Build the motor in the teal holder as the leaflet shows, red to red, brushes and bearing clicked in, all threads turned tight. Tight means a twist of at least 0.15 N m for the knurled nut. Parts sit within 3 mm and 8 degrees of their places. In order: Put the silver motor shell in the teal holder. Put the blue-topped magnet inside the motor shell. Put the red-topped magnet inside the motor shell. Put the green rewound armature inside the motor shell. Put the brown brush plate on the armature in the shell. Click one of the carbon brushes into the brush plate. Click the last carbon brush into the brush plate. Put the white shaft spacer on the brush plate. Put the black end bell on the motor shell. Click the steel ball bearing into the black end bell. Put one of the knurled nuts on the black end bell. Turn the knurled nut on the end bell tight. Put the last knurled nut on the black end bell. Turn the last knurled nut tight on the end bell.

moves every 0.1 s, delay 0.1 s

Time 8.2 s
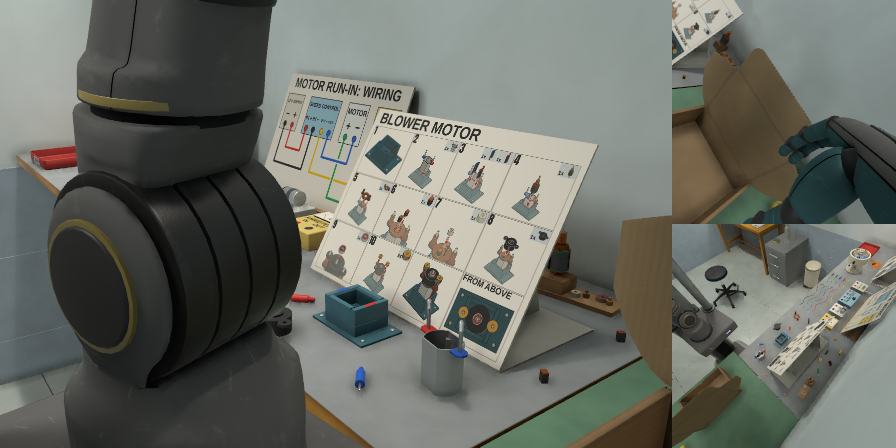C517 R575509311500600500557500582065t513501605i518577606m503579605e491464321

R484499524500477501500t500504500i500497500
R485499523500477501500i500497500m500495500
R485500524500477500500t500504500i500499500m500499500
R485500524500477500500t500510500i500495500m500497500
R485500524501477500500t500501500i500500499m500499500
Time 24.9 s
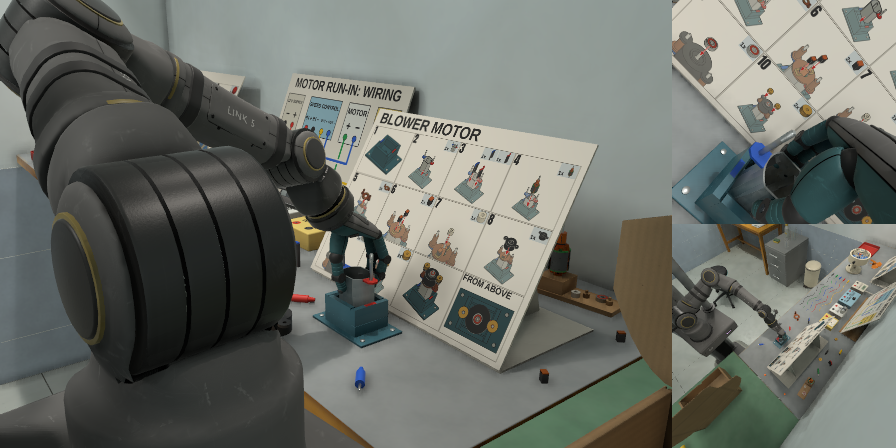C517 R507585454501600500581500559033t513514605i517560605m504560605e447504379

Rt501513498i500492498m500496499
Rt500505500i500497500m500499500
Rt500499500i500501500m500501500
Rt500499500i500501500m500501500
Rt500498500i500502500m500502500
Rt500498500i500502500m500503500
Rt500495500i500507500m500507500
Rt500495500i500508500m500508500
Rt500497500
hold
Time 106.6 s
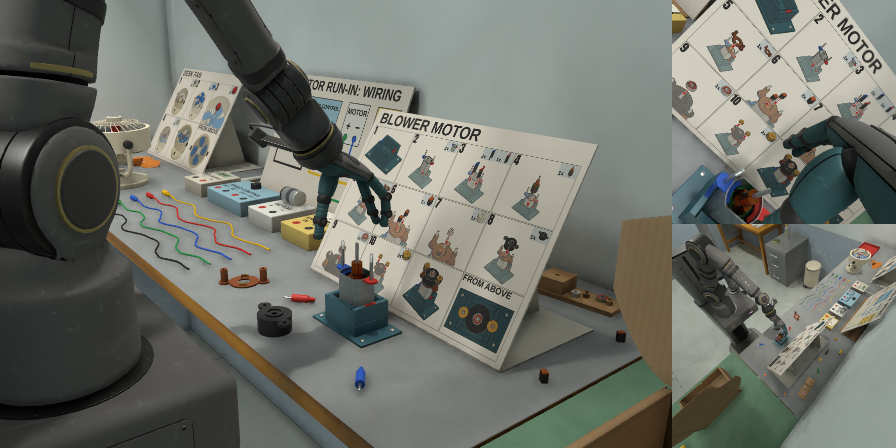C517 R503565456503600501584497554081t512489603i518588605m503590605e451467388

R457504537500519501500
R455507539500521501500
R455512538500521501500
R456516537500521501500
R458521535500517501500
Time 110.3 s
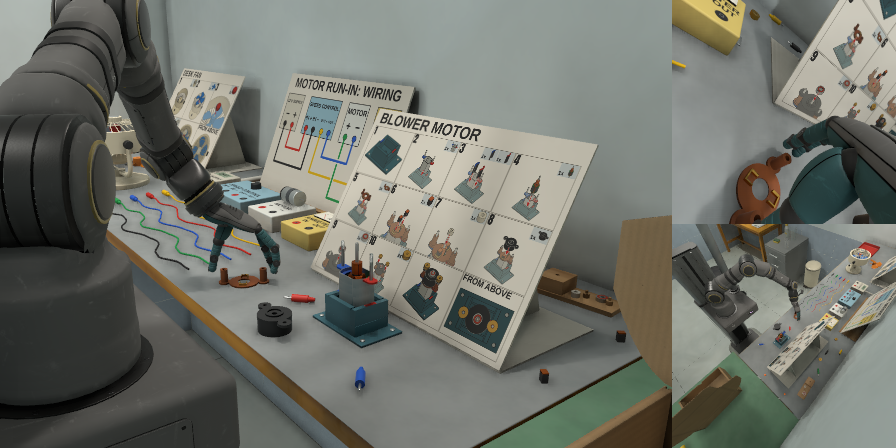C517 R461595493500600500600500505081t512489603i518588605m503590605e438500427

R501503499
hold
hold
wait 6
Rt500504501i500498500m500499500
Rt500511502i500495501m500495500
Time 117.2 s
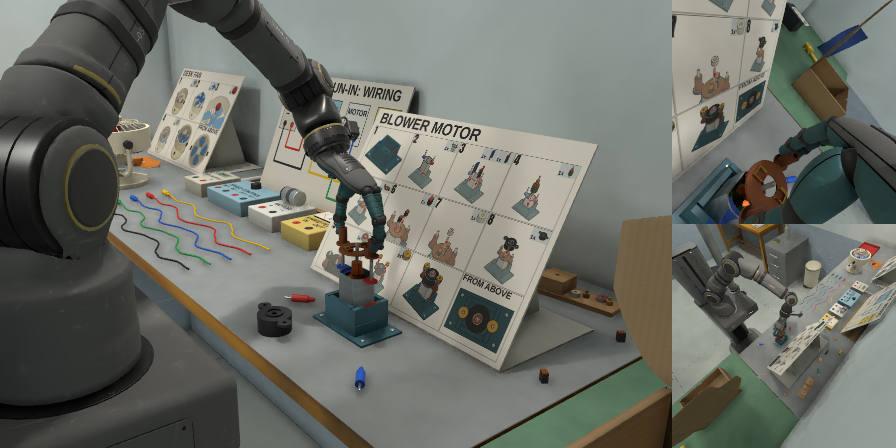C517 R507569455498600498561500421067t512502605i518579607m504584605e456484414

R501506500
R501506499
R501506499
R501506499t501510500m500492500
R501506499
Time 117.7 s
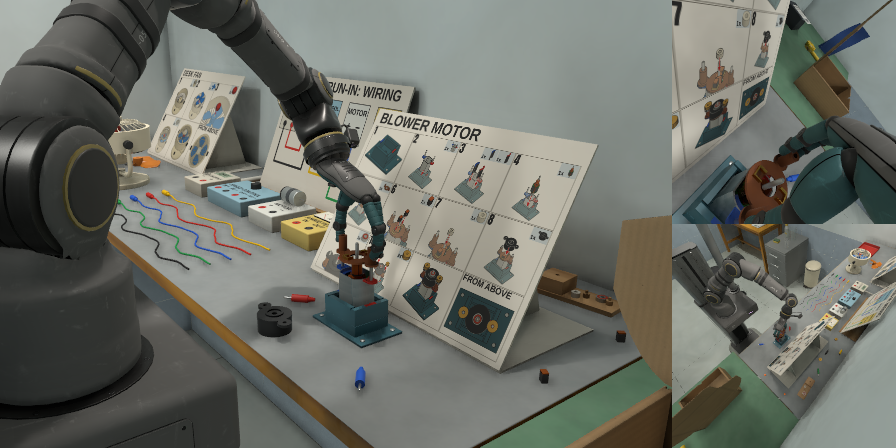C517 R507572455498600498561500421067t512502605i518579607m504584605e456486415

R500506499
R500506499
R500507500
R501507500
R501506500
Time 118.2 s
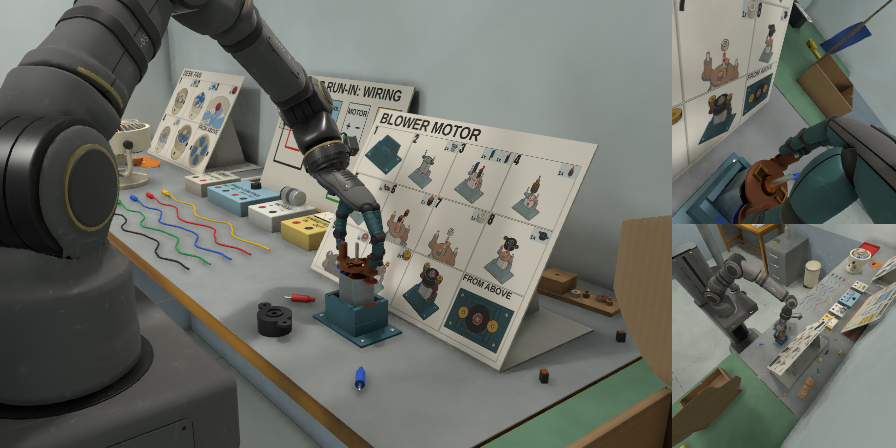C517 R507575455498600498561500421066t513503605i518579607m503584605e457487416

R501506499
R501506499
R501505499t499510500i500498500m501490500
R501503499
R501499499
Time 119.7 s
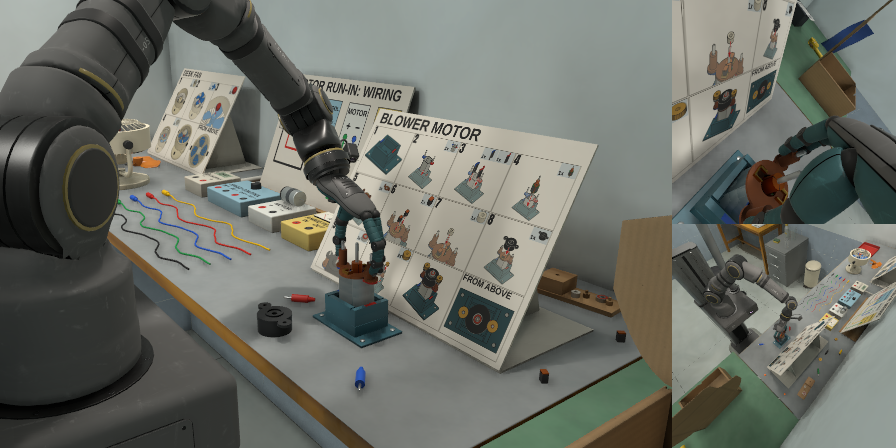C517 R507577455498600498561500421070t513500604i518580606m503586605e457488417

Rt500498500i500502500m500502500
Rt500494500i500505499m500505500
Rt500491499i500506498m500504500
Ri500506498m500502500
Rm500499500
hold
Rt500499500
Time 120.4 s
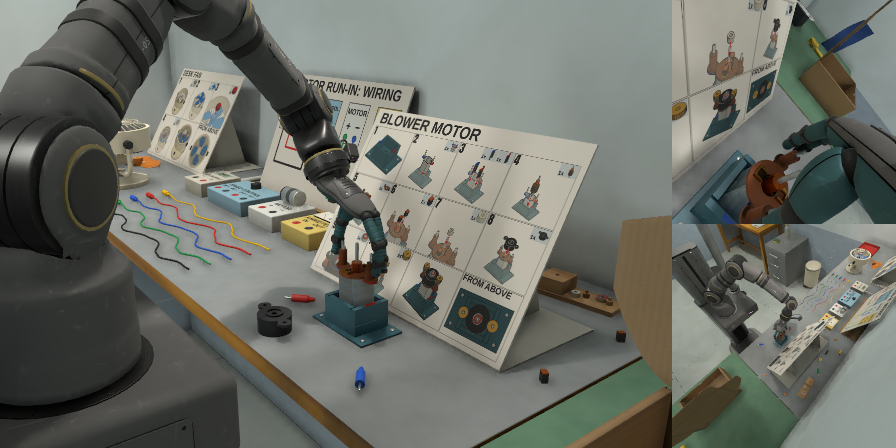C517 R507577455498600498561500421081t513491603i518588604m503589605e457488417

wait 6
R501499499
hold
hold
R501495499
R501489499
R501484499
R500480500
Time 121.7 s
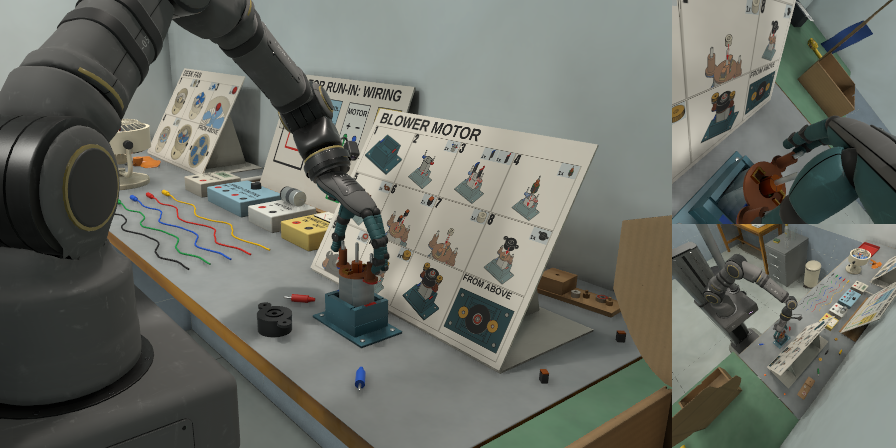C517 R507575455498600498561500421081t513490603i518588604m503589605e457487417

R500477500
R500475499
R501480499
hold
hold
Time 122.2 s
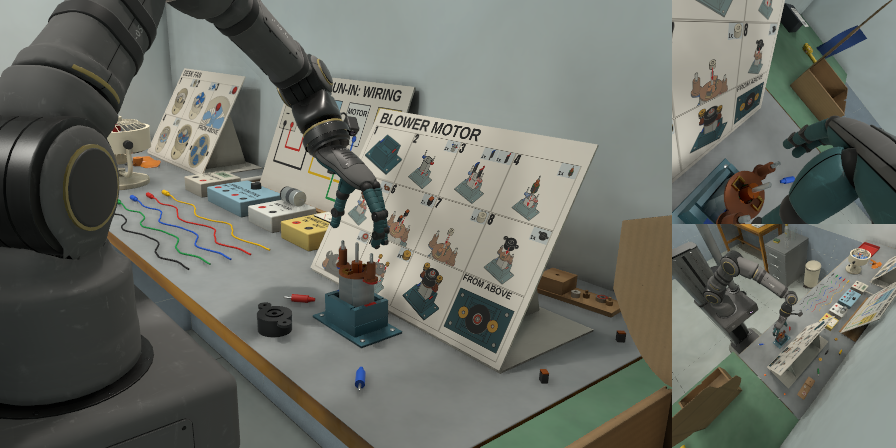C517 R507566455498600499561500421081t513490603i518588604m503589605e456483413

hold
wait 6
Rm500499501
Ri498501500m500488500
Ri497501500m501464490
Rt500499500i496500500m502453470
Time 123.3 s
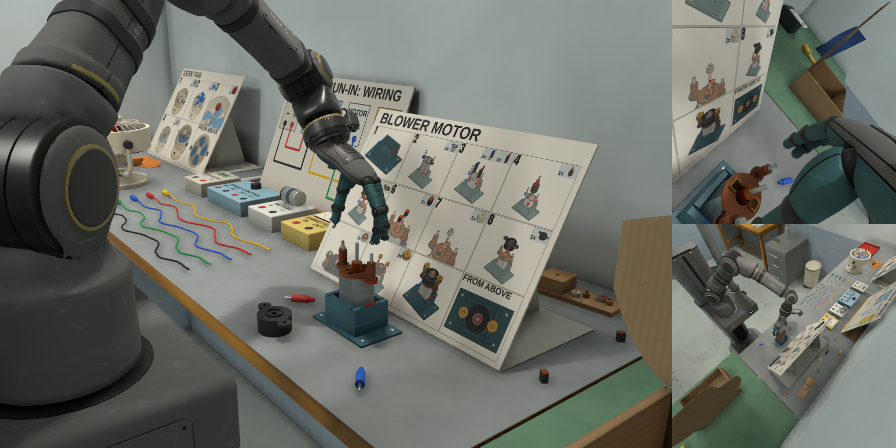C517 R507565455498600498561500421081t513490603i518588604m503586605e456483413

Ri496500500m502465463
Rm502484472
hold
Rm500498494
Rm500499496
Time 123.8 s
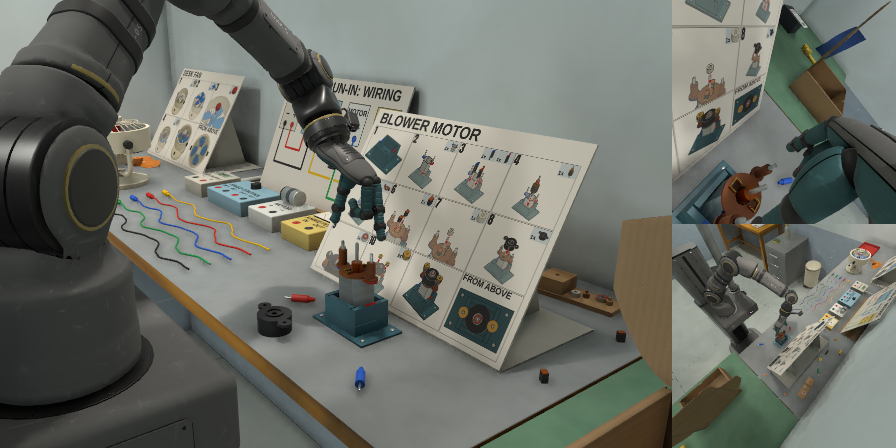C517 R507565455498600498561500421060t513489603i513588604m505537567e456483413

R504497497t500505501i500495501m500500497
R512493491500498500500t500509500i500490496
R520490485500495500500t500511496i500488491
R527490480500491500500t500513489i500491488
R530493478501487500500t500512487i501491489
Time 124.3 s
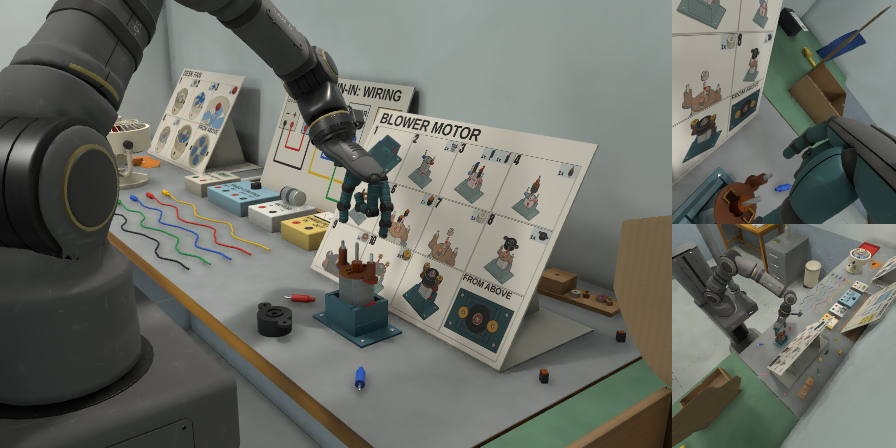C517 R510564453498600498563500422045t513498603i513575602m505537563e456482412

R531496478501483500500t500511490i501490494
R531497477501480500500t501511495i501490497
R534498475500478499500t501510499i501490500
R537499472500477499500t501510500i500495500
R540502471501477499500i501495500
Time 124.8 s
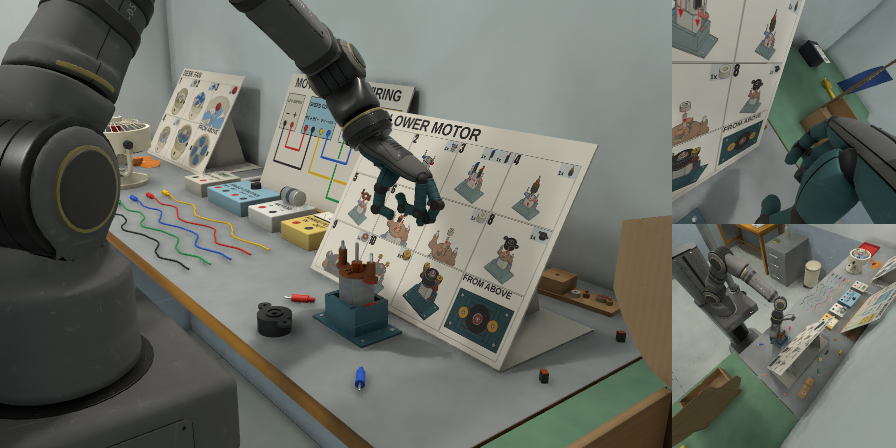C517 R523562443499600499580500440019t514517591i514561591m505537563e458476404

R539504471501478500500t499496499i500499499
R537508472501478500500t499494500i500499500
R535512474501478500500t501500500i500498500
R534516475501479500500t501503500
R534523475501482500500t501504500
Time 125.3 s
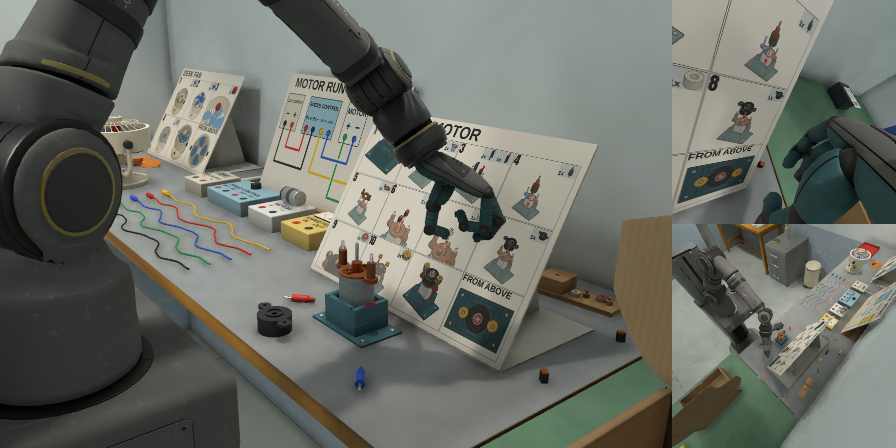C517 R539564431499600499596500471016t514518591i514557591m505537563e462473397

R535531474501485499500t500500499
R534539475501488499500t500502499i501497499m500500499
R531544477501490499500t500502500i500500501m499500500
R526544481500491500500t500502500i500498500m500500499
R520541485500492500500i499501500m500500501
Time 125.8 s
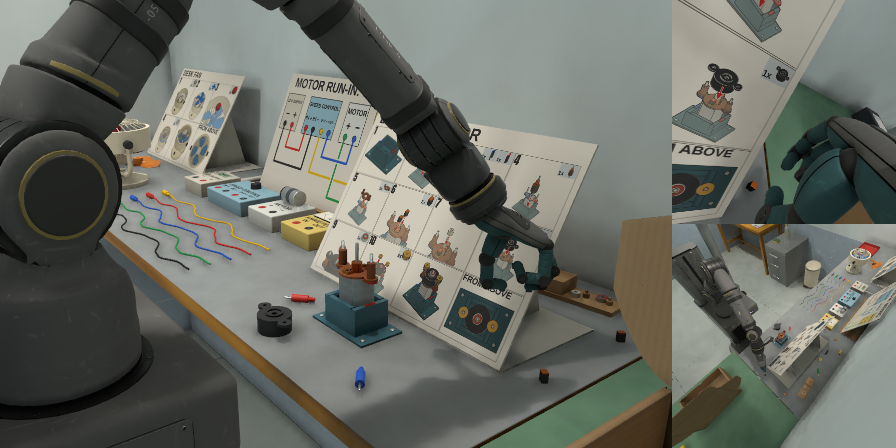C517 R554578421500600500600500493010t514522590i515554591m505537562e473479398

R515534489501494500500t500501500
R511527492501495500500
R508519494i500501500
hold
R502504499500499499500
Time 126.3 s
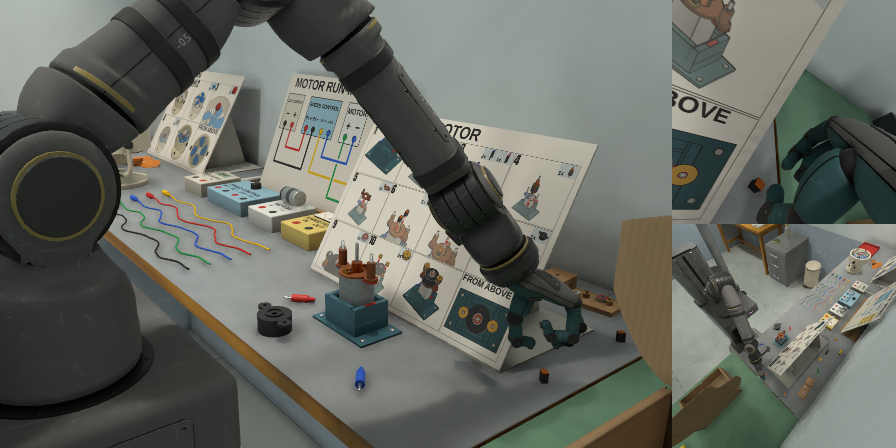C517 R560592416499600500600501502009t514524590i515555591m505537563e482488401

hold
hold
hold
R501505500
R501511500500501500500
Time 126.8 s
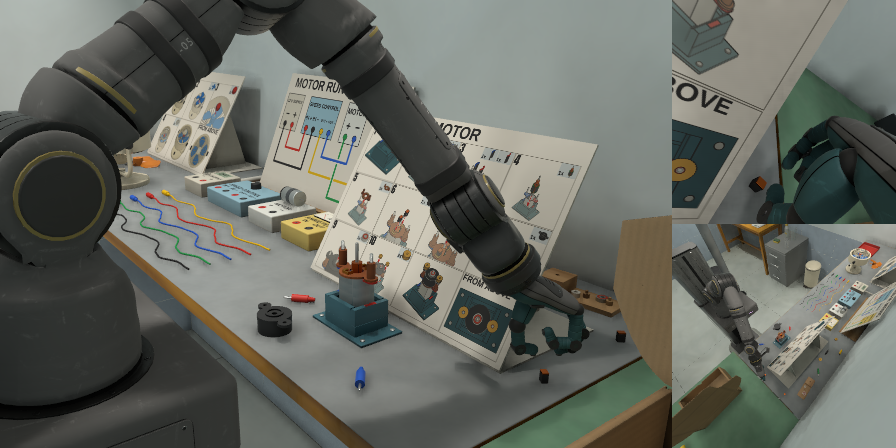C517 R561593416500600500600500503010t514524590i515555591m505537563e482489403

R501515501
R501516500
R501514500
R501511500
hold
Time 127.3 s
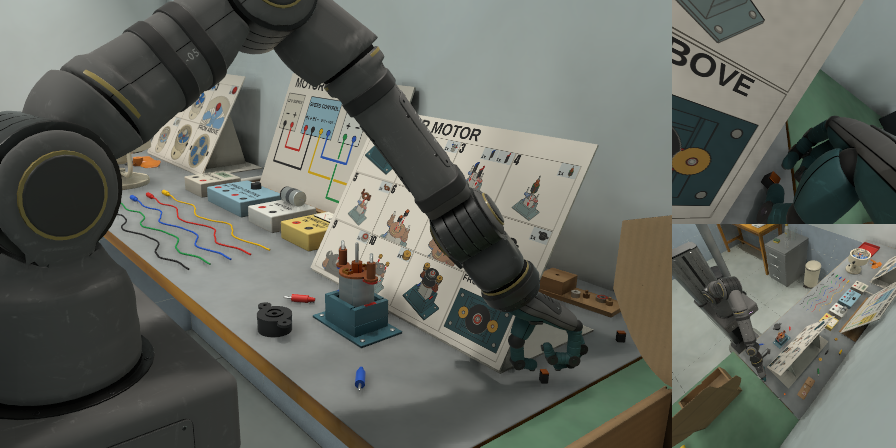C517 R561599416500600500600500502010t514524590i515555591m505537563e483494406

R500502500
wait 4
R500500500
hold
hold
R500500500t500505500i500495500
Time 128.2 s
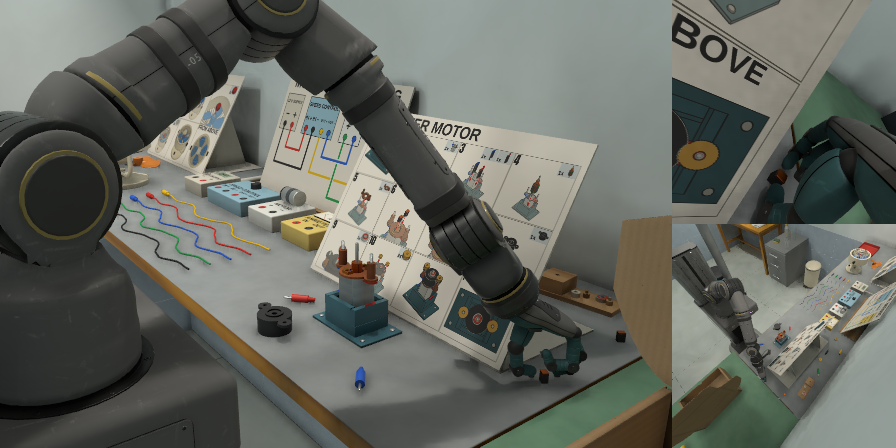C517 R561601416500600500600500502010t514524590i515555591m505537563e483496408

hold
hold
Ri500495500
hold
Rt500501500i501495500
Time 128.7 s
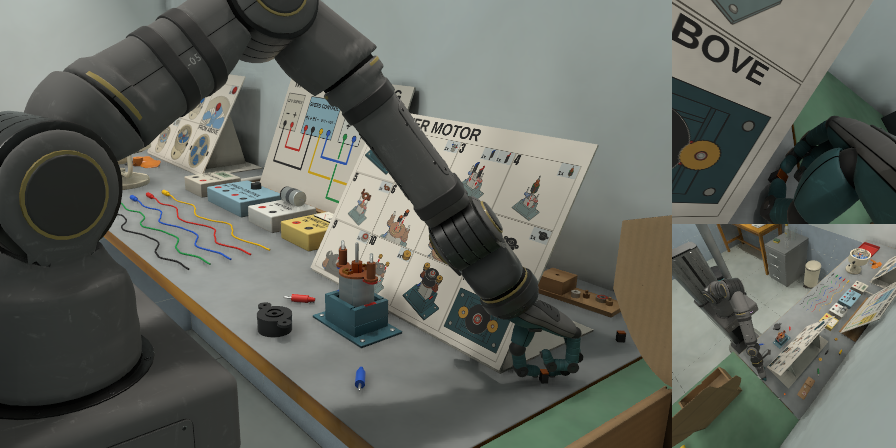C517 R561601416500600500600500502002t514529590i515549592m505537563e483496408

Rt500502500i501495500
Rt500499500i500499500
Rt500501499i500498498m500500499
Rt501504497i501496496m500500497
Ri501496497
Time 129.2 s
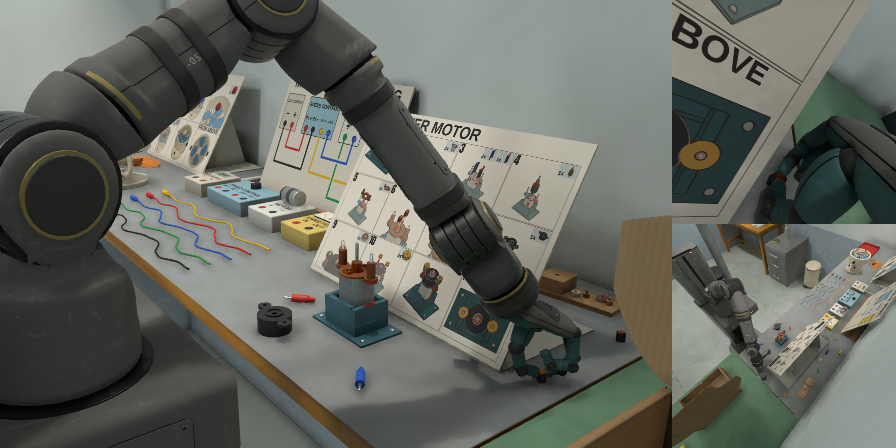C517 R561601416500600500600500502000t514528590i516546591m505537562e483496408

Rt501506498i501495498m500500497
Rm500500497
hold
R500496499m500500497
R500489499
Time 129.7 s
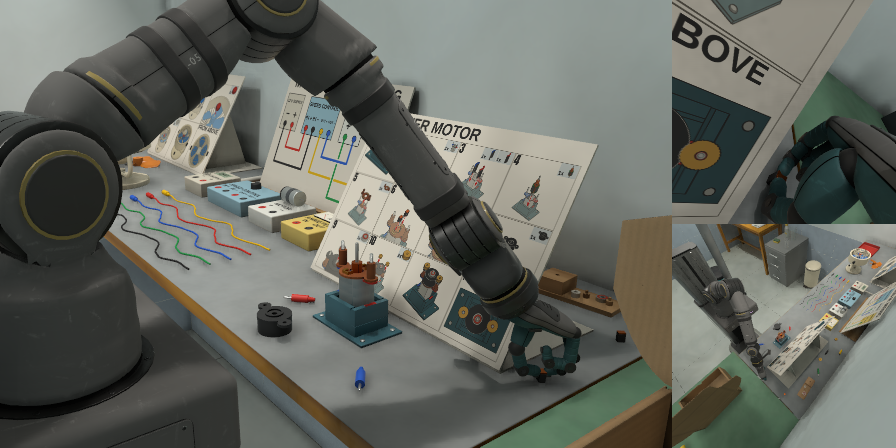C517 R561601416500600500600500502000t515529590i516546592m505537558e483496408

R500483499
R500479500m500500498
R500482500
hold
Rm500501498
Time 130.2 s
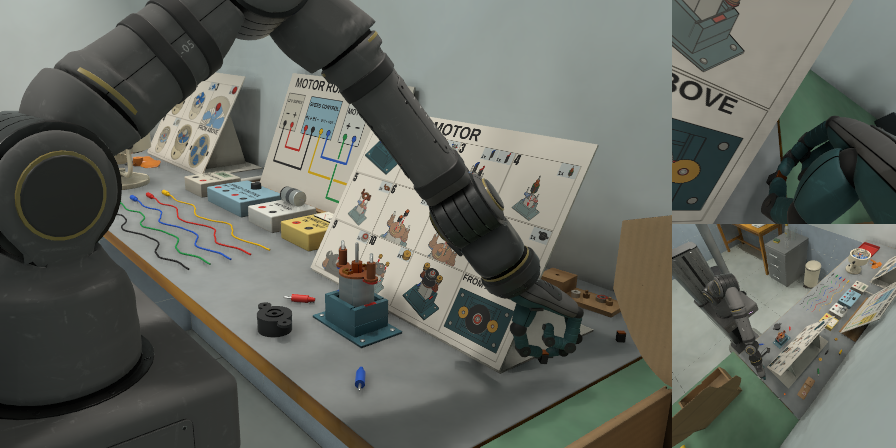C517 R561594416500600500600500502000t515529590i516546592m505537555e482491404

hold
R501499500
hold
hold
R496489502500503500500
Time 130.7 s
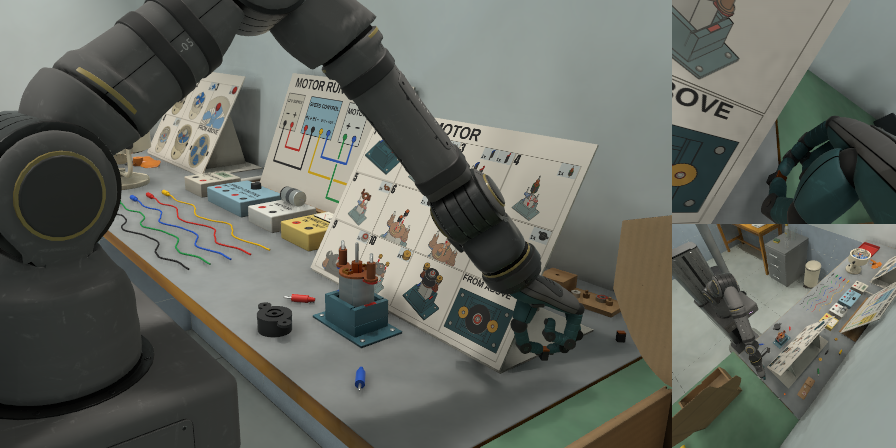C517 R561593416500600500600500502000t515529590i516546592m505538553e482490403

R491477505500507500500
R484463509500511500500e479474490
R479454512500513500500e474471487
R472451517500515499500e468471488
R467453520499516499500e466474491
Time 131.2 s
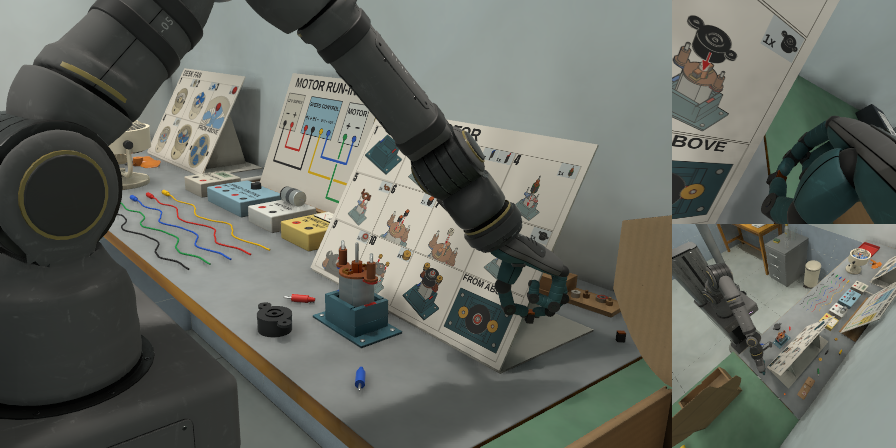C517 R556581419501600500599499490000t515530590i516546592m505538553e476482400

R464461522499518500500
R464469522499520500500
R464479522499521500500
R463485523499522500500
R461491524499523500500
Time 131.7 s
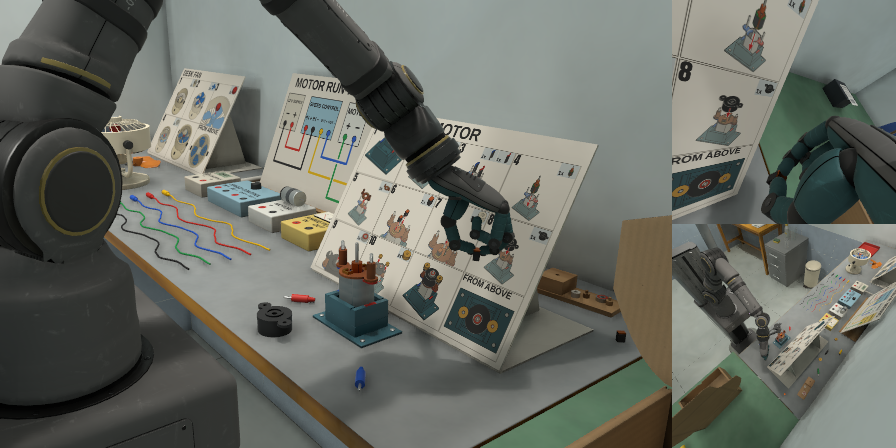C517 R540566429502600499593498462000t515530590i516546592m505538553e463474398

R459495525499524500500
R459499526498523499500
R460501525498523499500
R464503523498523500500
R467505520499523500500
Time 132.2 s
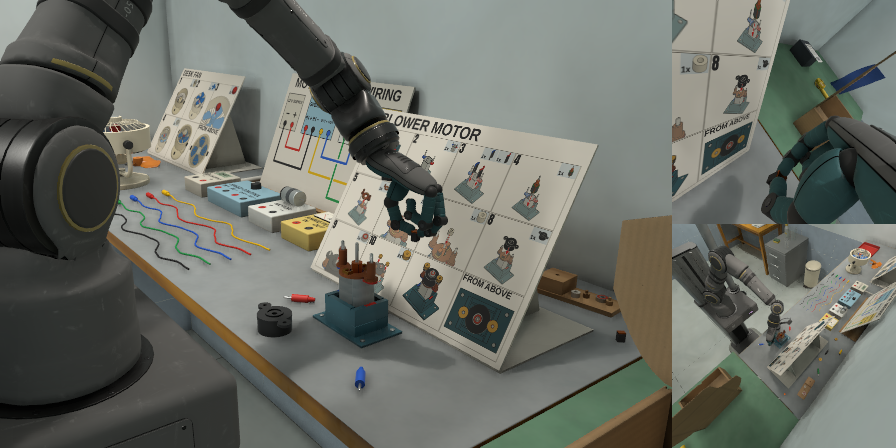C517 R523565440503600497574496433000t515530590i516546592m505538553e457477405

R468508520499520500500
R467512520499516500500
R468516519499511500500
R472520517500508501500
R479521512500505501500
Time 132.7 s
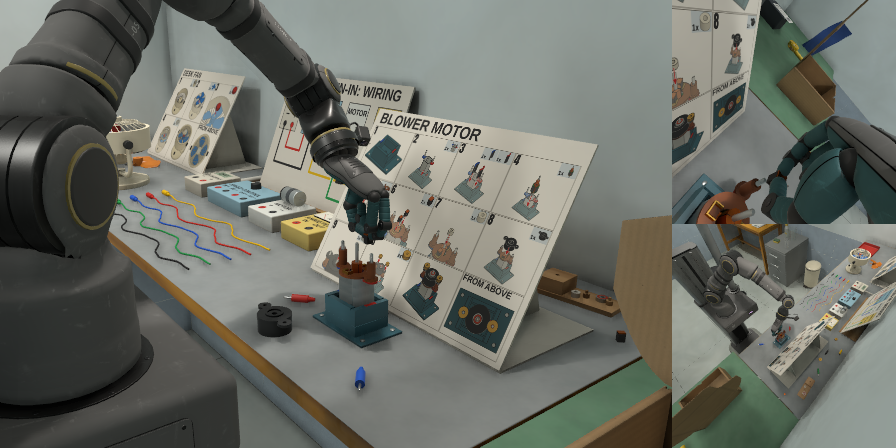C517 R508569448502600495555495416000t515530590i516546592m505538553e455483413

R487519508500504500500
R494512504500502500500
hold
R500502500
hold
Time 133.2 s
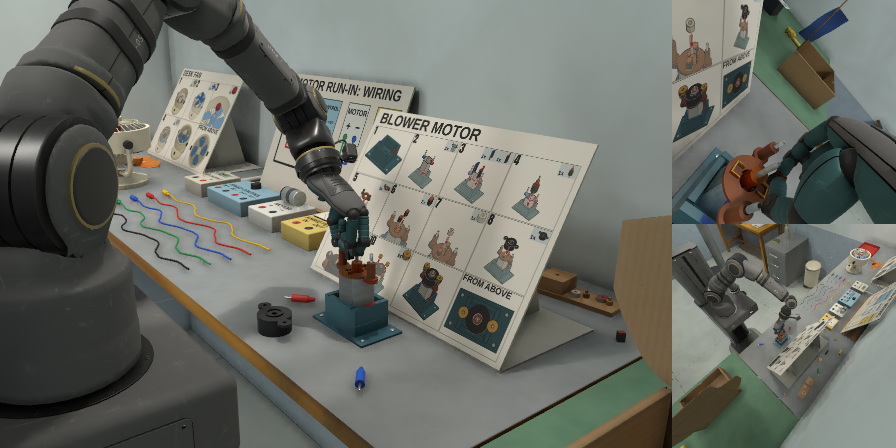C517 R504575451502600495551495414000t515530590i516546592m505538553e454488418

hold
hold
hold
R501499499
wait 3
R499501498499499500500
R499502498
R499504499
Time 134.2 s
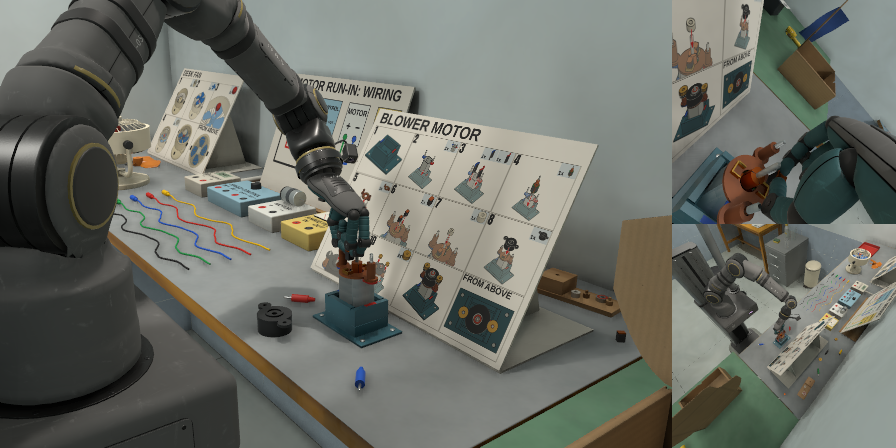C517 R504576451502600495551495414000t515530590i516546592m505538553e454488418

R500504500499500500500
R501504500
R502503500
R502503500
R501504500
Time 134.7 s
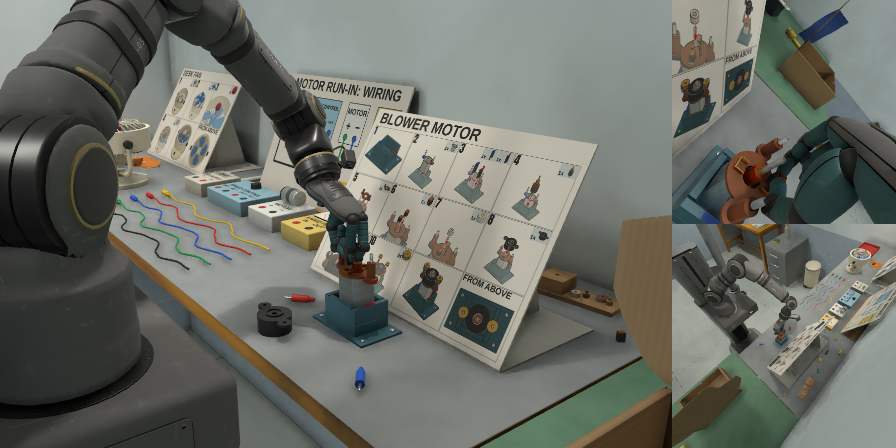C517 R503577451502600493552493415000t515530590i516546592m505538553e454489419

R501505499
R501506499
R501506499
R501505499
hold
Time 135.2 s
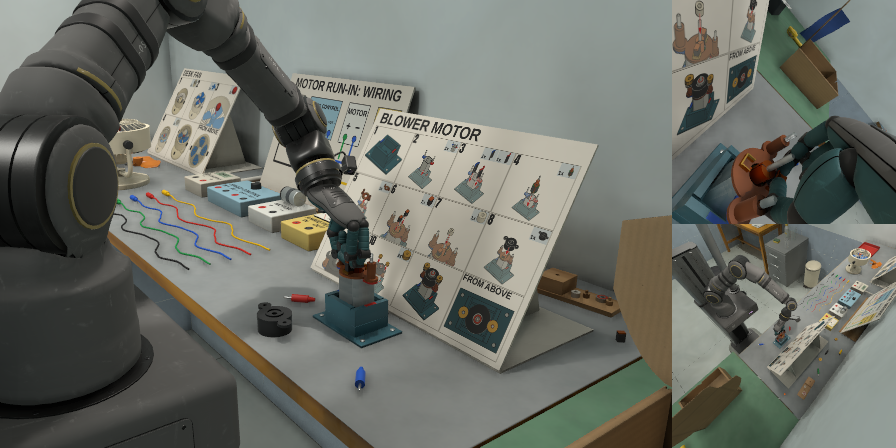C517 R504580451502600493552493415000t515530590i516546592m505538553e455490419

R501499499
R501499500
hold
hold
hold
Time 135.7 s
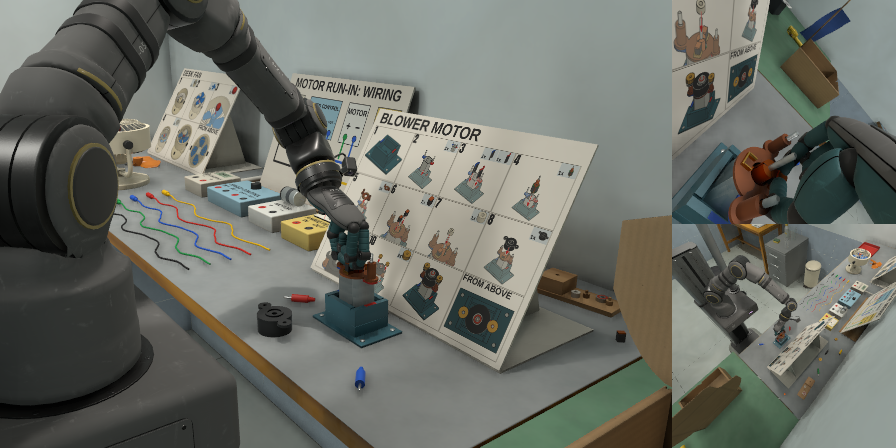C517 R504580451502600493552493415000t515530590i516546592m505538553e455490420

hold
Rt501504498i500496498
Rt500501499i500499499
Rt500499500i500501500
Rt500498500i500501500
Rt500498500i500502500
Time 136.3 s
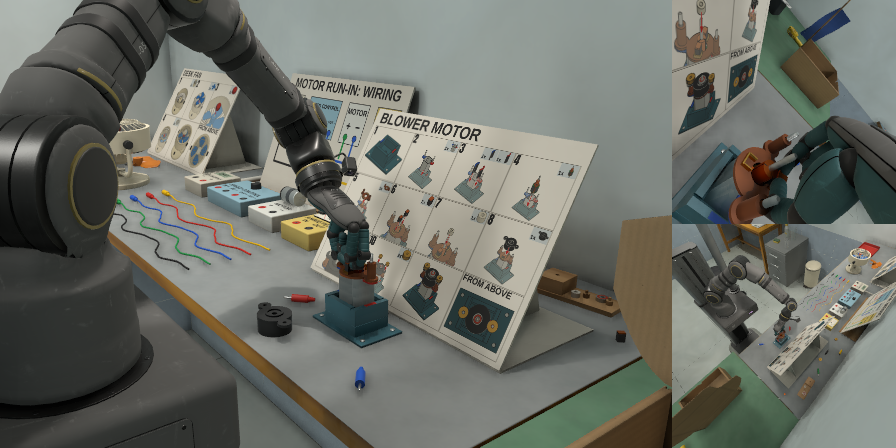C517 R504580451502600493552493415001t514529590i516547592m505538553e455490420

Rt500497500i500502500
Rt500497500i500502500
Rt501497500
Ri500501500
Rt501498501
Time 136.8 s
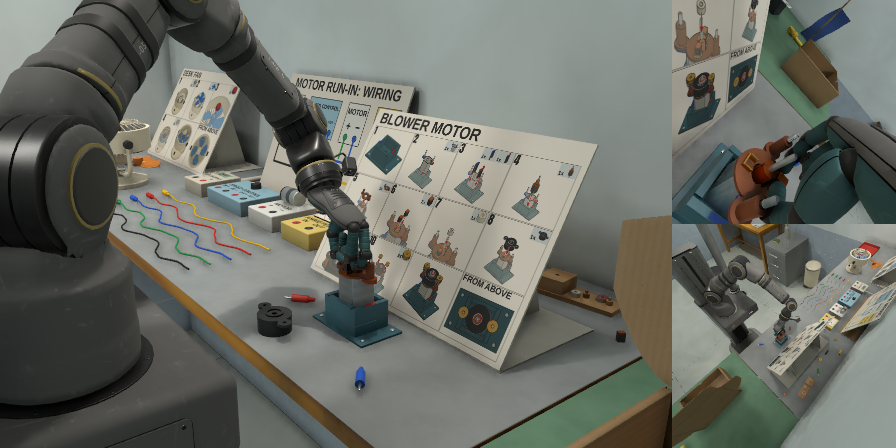C517 R504580451502600493552493415005t514526590i515550592m505538553e455490420

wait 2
R500498500
R500495500
R500492499501500500500
R501492498504500501500
R500494497507500502500
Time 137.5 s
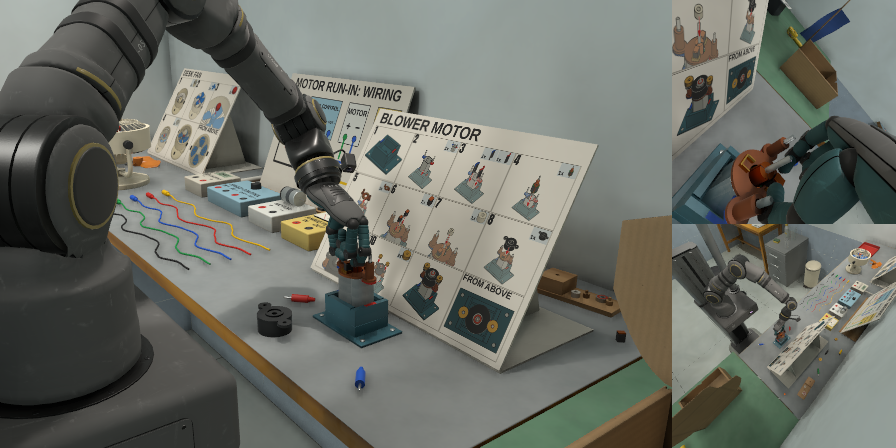C517 R504578451502600494552494415007t515525591i515550592m505538553e454490419

R500497497t500501500i500501500m500500501
R500498498504500501500t500502500i500502500m500499504
Rm500500505
Rt500502500m500500505
Rm500500505
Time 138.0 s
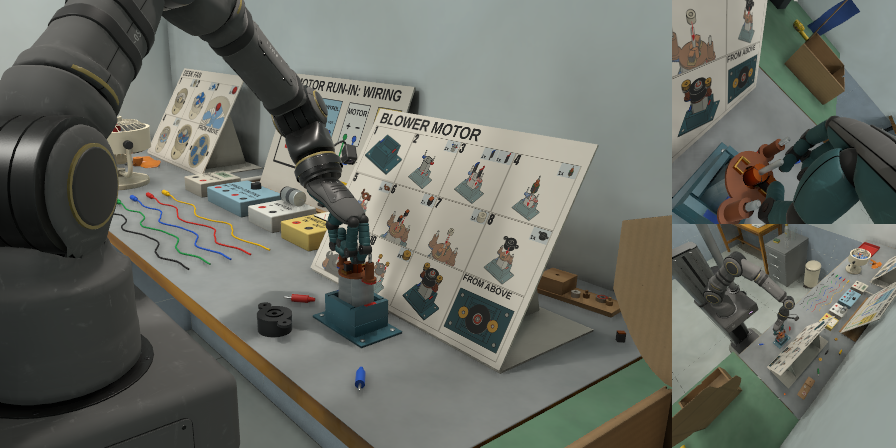C517 R503577451500600501552500414006t515526591i515552592m505537557e454486416

Rt500502500i500497500m500499505
Rt500504500i500494500
R500500500t500504500
Rt500504500i501494500
Rt500503500i501495499
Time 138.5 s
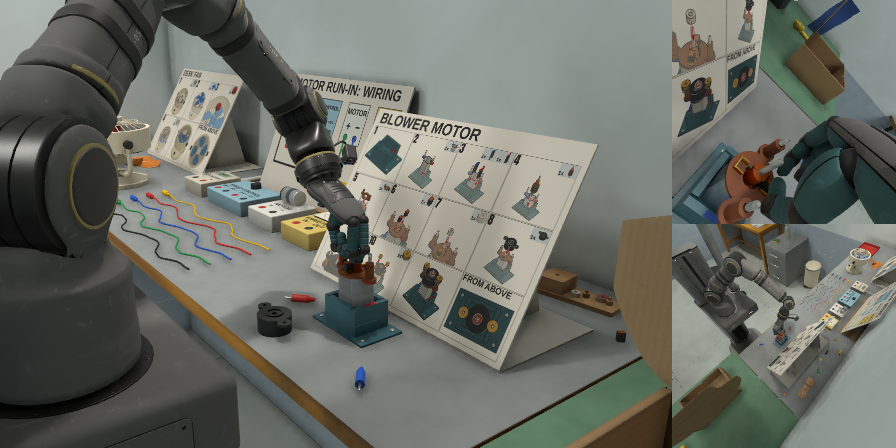C517 R503577451500600501552500414000t515530591i515547592m505536562e454486416

Rt500503500
Rt500504499
R500501500t500504500
R500502500t500501499i500498499
R501503499t500501498i500497498m500500498
R501504499t500502498i500496498m500500497
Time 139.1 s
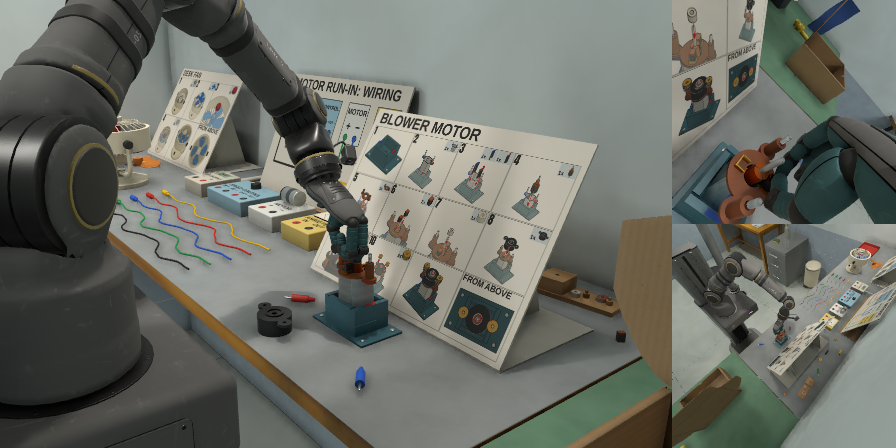C517 R503578451500600501552500414000t515534591i516544592m505536563e454486416

R501504499t500502499
R501504500m500500497
R500505500t501504498i501496498
R500507500t501506497i501494497m500500497
R500508500
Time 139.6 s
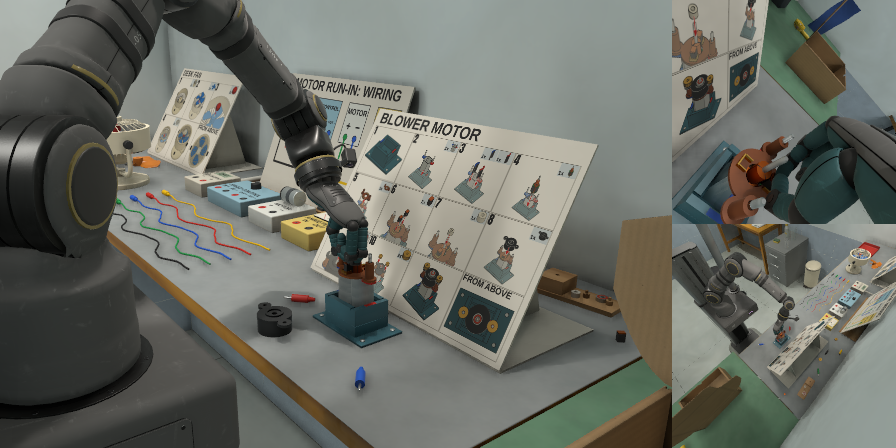C517 R503578451500600501552500414000t515533590i516542591m505536558e454487417

R501509500m500500497
R501509500
R501510500m500500498
R501512500m500501498
R501500500
hold
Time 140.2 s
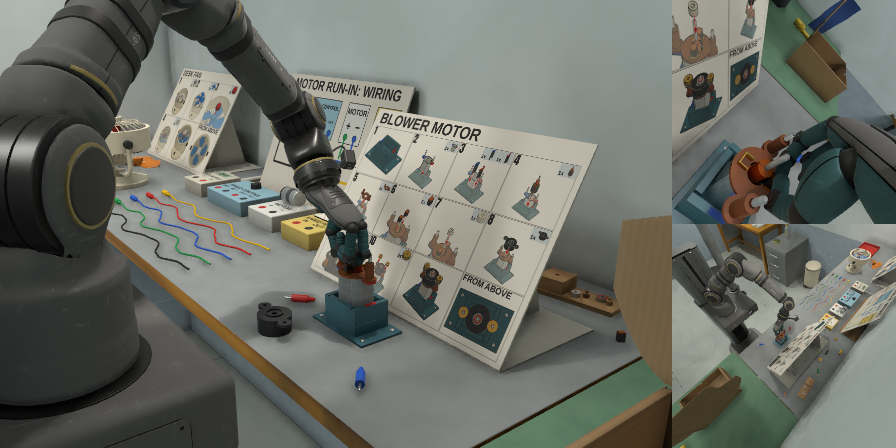C517 R503579451501600501552501414000t515533588i518541589m506537554e454487417

hold
R501501500
hold
hold
R501496500t501505498i500496498
R501491499t500501499i499501499m500500503
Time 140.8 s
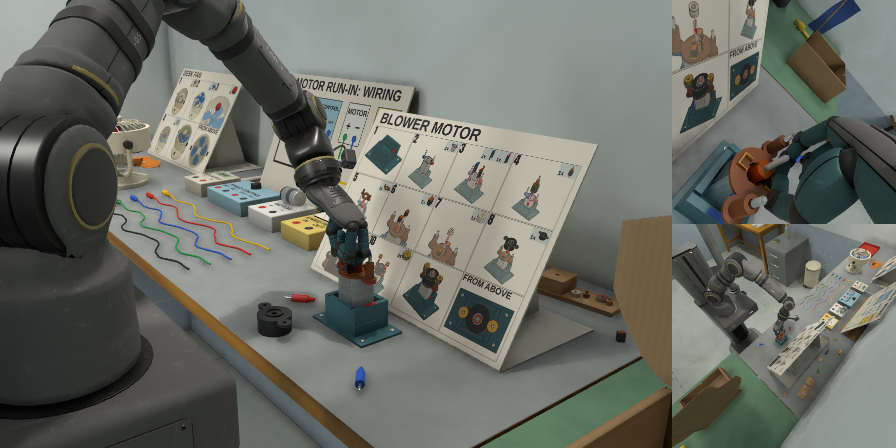C517 R503579451500600501552500414000t515534590i518541590m505537553e454487417

R501485499t500496501i498507501m500500505
R501482499t500494501i497510501m500498507
R501478500t500494501i498508501m500499506
R501476500m500500504
R501482499i499502500
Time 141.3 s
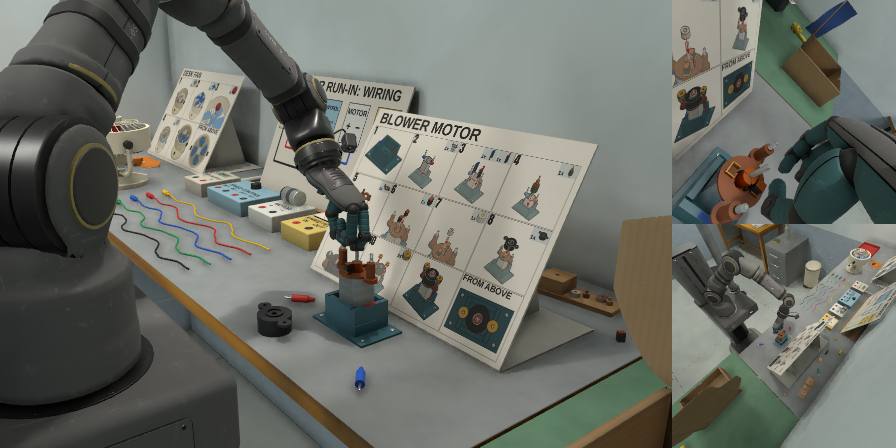C517 R503572451500600501552501414003t515528591i516551591m505536561e454484415

hold
hold
R500499500
hold
R500497500500499500500t500498500i500502500
R501487499500495500500t500497500i500503500
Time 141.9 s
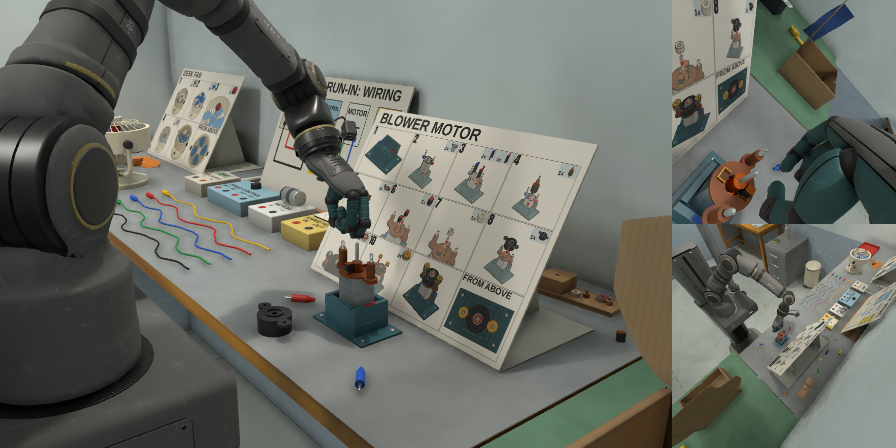C517 R503568451500600501552500414005t515527591i515552591m506537562e453482413

R501475499500489500500
R501462499500483500500
R501454500500479500500
R501451499499477500500
R502451499499476500500
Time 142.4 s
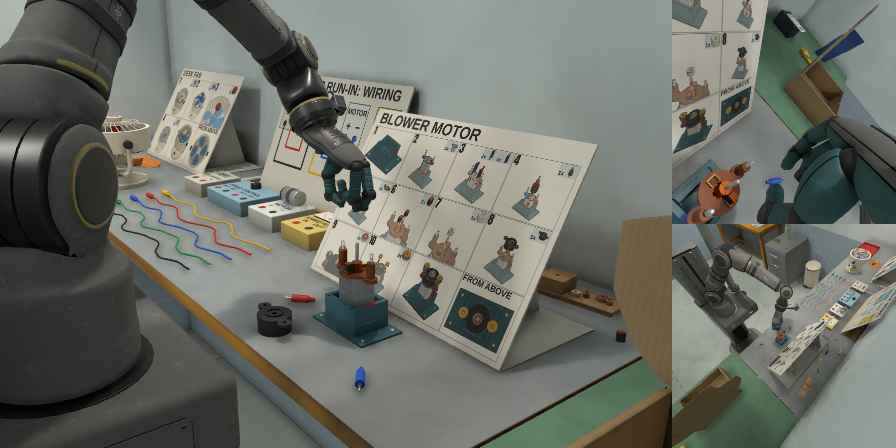C517 R503557451500600501566501425009t514524591i515555592m506537562e451476406

R503455498499476500500
R505459497500476500500
R508463497500476500500
R511467495500477500500
R515473494500477500500
